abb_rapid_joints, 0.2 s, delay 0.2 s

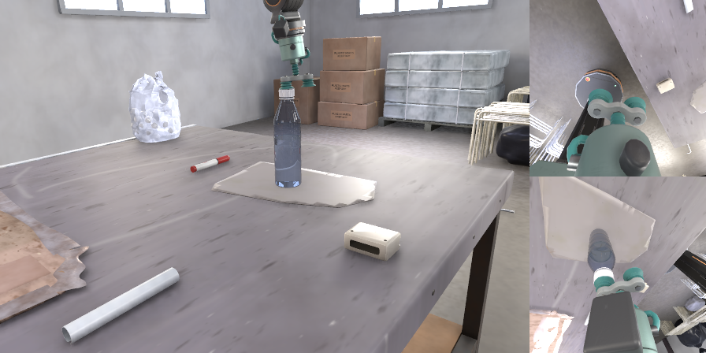R joints 117 38 -21 48 0 -71 51, 526 -683 227, -14 4 -99, -99 7 15, 40. L joints 136 -16 50 75 45 -55 8, 522 -88 353, 0 0 -100, 0 -100 0, 40. Torso joints 689. Camera 674 204 317, -7 -95 -31, -100 9 -3
T_ROB_R: MoveAbsJ [117.1,37.6,-21.5,48.1,0.3,-70.8,51.4], vmax, fine, tool0;
T_ROB_R: g_MoveTo 40.0;
T_ROB_L: MoveAbsJ [135.7,-16.3,49.9,74.8,45.2,-55.2,7.9], vmax, fine, tool0;
T_ROB_L: g_MoveTo 40.0;
Set_torso [688.8];

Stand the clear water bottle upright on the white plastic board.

T_ROB_R: MoveAbsJ [116.4,37.7,-21.1,47.0,0.3,-71.4,51.5], vmax, fine, tool0;
